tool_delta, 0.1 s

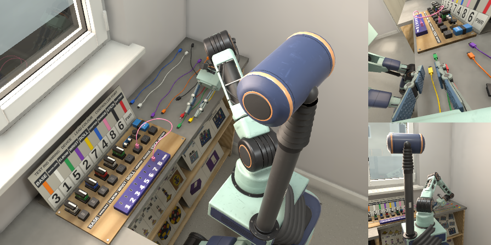R 40 1149 1100, -46 49 -74, -85 0 53, 29. Base. Camera 1187, 0 74 67, 100 0 0

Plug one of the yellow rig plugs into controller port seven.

R500499501500500500490 B500500500
